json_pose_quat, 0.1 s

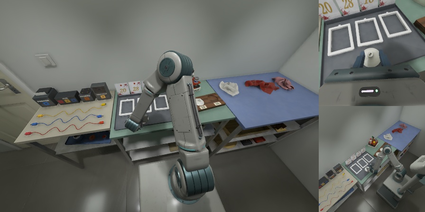R 497 177 87, 74 -18 -64, -23 -97 1, 42. Base. Camera 1 137 714, 66 -12 -74, -17 -98 0
{"arm": {"position": [0.497, 0.177, 0.087], "rotation": [0.053, 0.901, -0.101, 0.419], "gripper": 0.042}, "base": [0.000, 0.000, 0.000]}

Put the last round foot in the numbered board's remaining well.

{"arm": {"position": [0.497, 0.182, 0.075], "rotation": [0.052, 0.901, -0.101, 0.419]}}
